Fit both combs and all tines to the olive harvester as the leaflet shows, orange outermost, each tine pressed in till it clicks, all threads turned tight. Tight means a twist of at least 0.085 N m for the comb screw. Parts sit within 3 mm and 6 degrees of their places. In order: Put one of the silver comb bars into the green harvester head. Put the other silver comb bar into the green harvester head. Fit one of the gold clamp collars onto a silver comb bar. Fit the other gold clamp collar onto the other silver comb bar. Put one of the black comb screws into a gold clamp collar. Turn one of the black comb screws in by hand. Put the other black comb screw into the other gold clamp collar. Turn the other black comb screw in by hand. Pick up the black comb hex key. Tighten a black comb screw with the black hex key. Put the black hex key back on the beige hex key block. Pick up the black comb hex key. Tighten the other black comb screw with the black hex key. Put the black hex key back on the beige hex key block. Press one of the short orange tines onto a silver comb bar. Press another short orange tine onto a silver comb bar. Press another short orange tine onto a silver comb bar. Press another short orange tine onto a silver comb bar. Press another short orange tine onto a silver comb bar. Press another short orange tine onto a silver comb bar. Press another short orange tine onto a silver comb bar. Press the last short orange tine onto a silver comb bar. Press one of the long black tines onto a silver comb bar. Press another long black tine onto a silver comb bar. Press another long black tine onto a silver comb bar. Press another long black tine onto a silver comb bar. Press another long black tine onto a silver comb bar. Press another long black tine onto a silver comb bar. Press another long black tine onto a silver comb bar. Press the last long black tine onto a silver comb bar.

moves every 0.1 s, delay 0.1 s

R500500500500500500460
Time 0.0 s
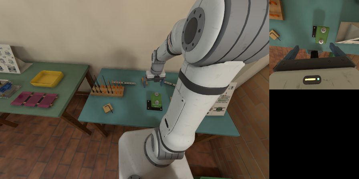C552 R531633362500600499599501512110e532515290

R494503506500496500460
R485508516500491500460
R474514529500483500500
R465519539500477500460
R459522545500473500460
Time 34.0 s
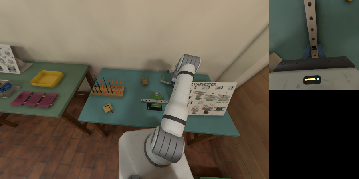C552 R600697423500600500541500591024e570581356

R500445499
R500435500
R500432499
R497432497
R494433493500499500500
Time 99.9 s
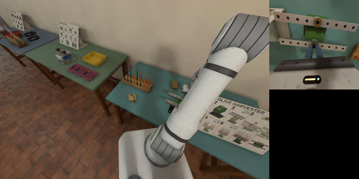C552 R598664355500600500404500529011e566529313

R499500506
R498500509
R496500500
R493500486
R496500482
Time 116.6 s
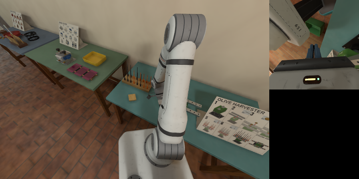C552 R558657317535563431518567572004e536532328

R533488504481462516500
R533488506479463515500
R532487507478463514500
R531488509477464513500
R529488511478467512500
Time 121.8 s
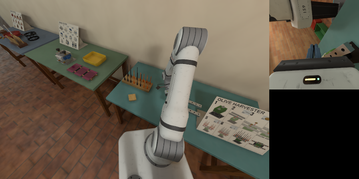C552 R568656335504550414500587550004e555547342

R502501523501532501500
R505501522501533501500
R508501521501533501500
R511501520501533501500
R512500520501533501500
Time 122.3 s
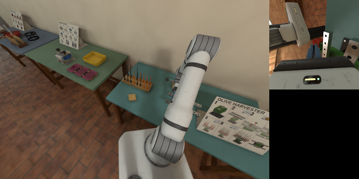C552 R570656346458550424527587542004e571553340

R514500518501533501500
R515500516502531501500
R511500510502520501500
hold
hold
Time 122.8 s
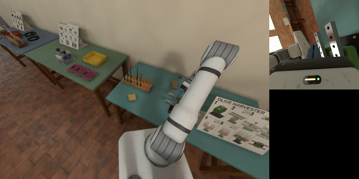C552 R576656354428550452542586528004e582555335

R500500500500500500500
hold
hold
hold
R495499498500494500500
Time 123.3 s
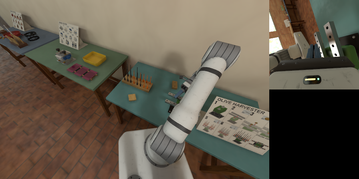C552 R576656354428550452542586528004e582555335

R491499497500488500500
R492499498500489500500
R496500499
hold
hold
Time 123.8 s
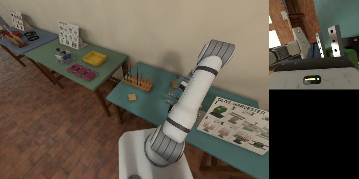C552 R574656353435550443538586533004e578555337

hold
hold
R499487499500499500500
R499476496500496500500
R500473489502484502500
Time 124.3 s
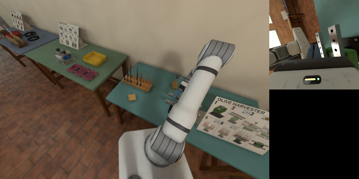C552 R573653353435550443538586533004e577552335

R502481481504470505500
R505490481505462507500
R507496484504460508500
R511499490502459508500
R514500496501459509500
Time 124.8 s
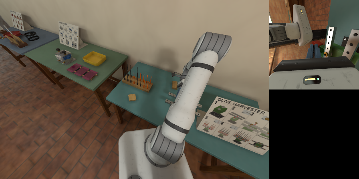C552 R576647345468550420506586551004e566547338

R515500503499461509500
R515500507498464508500
R511499509498472506500
R507499507498481504500
R504499504499490502500
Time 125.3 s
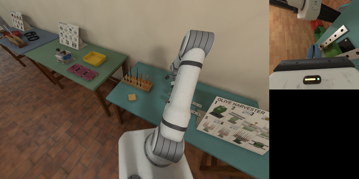C552 R582647347511547413465584541004e556548341

R503500502500495501500
R501500501500498501500
hold
hold
R500500500
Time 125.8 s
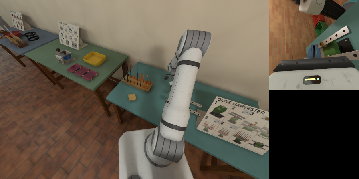C552 R583647348517547413461584538004e555548342

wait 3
R498503497
R496507495
R496508495
R498507497
R500505498
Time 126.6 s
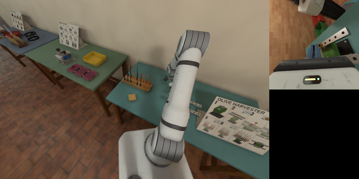C552 R582649346517547413461584538004e555548343

R500504499
R501503500
R502502501
R503501501
R502501501500501499500
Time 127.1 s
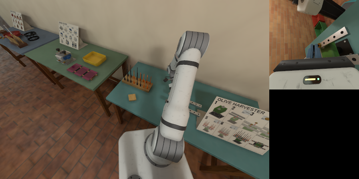C552 R582651346517547413461584538004e556549343

R500505500503500494500
R498510499506500488500
R496512498507500484500
R496512500507502484500
R494508507504511490500
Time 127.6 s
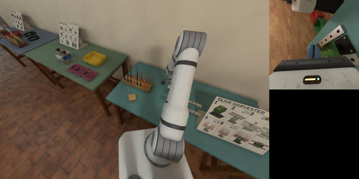C552 R580655345525549417478587545004e553549344

R493504515502522496500
R494501520500529499500
R496501521500530499500
R499501521501530500500
R501501521501530500500
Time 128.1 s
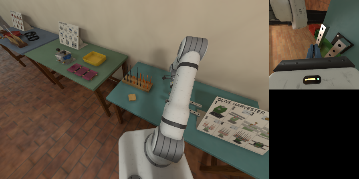C552 R577656355488549414503587550004e562557347

R504501521501530500500
R506502521500530499500
R509502520500531499500
R511501519501531499500
R513501518501530499500
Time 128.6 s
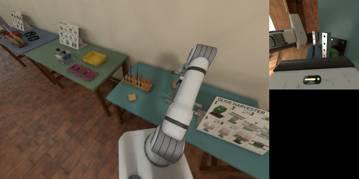C552 R580656365446549432527587541004e577565345

R514501515500528499500
R511501509500518499500
R507501503500508499500
R504501499500501499500
hold
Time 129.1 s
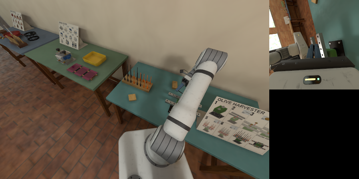C552 R583656370430550449538587533004e584566342

hold
R498501495500493499500
R495501493500487499500
R495501494500488499500
hold
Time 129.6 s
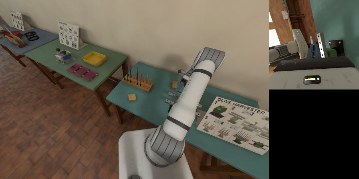C552 R581656368437550441534586537004e581566344

hold
hold
R501499499
R502496498501501501500
R501485496500500501500
R499474490500496500500
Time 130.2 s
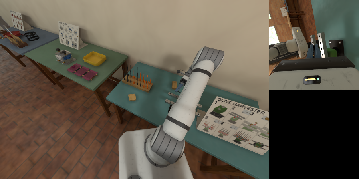C552 R581655368436550442533586538004e581564343

R491474471500485500500
R483482452500474502500
R482491441500464504500
R485496440501459506500
R490499446501457508500
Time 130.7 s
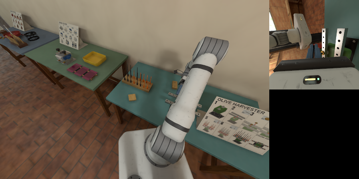C552 R576647349460549422514587548004e567548338

R495500455500457509500
R499500466499458510500
R501500476498460510500
R501500486498469508500
R501500493499479506500
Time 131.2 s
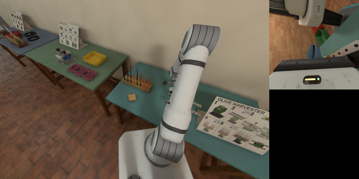C552 R574647330513546412467585540004e551540335

R501500497499489503500
R500500498500494502500
hold
R500500500
hold
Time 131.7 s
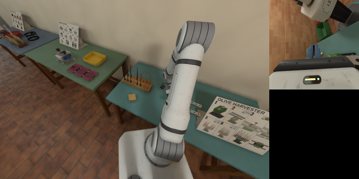C552 R574647328524547415457584534004e549538334

hold
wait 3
R498503497499501500500
R496506494
R496508494499501500500
R498507497
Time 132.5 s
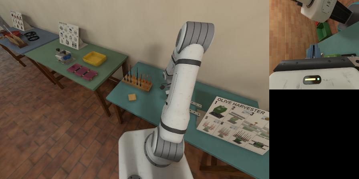C552 R573648327523546414457584533004e549540335

R499506498
R501504499
R501503500
R502502501
R502501501
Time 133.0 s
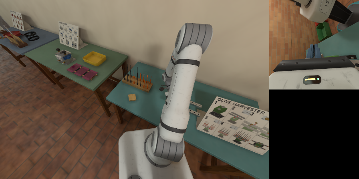C552 R573651327523546414458584534004e549541337

R502501501501500500500
R500506500504500495500
R498510499507500489500
R496513498508500485500
R496513500508502486500
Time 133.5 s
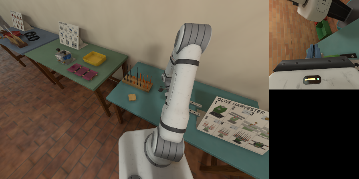C552 R573653326527548417466586538004e547541337

R494509507505512490500
R491505515502524496500
R492502521501530500500
R494501522501531501500
R497501522501531501500
